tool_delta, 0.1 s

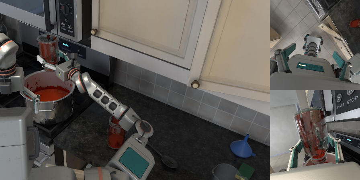R -345 770 1238, -75 -8 66, 66 0 75, 95. L -364 747 789, 0 100 0, 98 0 18, 144. Camera 2115, 6 60 79, 99 -10 0

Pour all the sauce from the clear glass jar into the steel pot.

R461500496500501500480 L500500500
